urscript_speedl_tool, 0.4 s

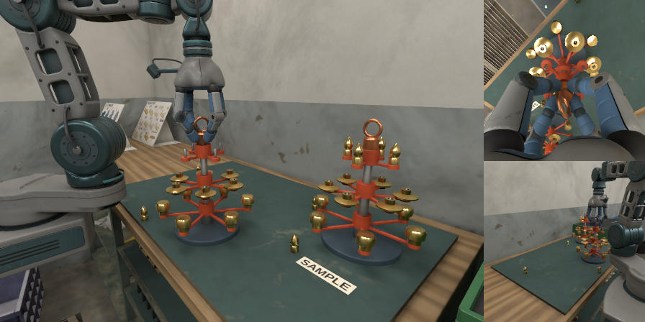R -89 95 577, 0 100 0, 73 0 68, 19, tips 0 -19 156, 19 0 156, 0 19 157, -20 0 157. Base. Camera 339, 0 26 96, 100 1 0

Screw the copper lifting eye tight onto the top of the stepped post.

speedl(in_tool([0.001, 0.001, 0.001, -0.01, 0.00, 2.11]), a=5)
rq_move(248)
set_thumb([0.000, 0.000, 0.000])
set_index([0.000, 0.000, 0.000])
set_middle([0.000, 0.000, 0.000])
set_ring([0.000, 0.000, 0.000])
set_base([0.000, 0.000, 0.000])
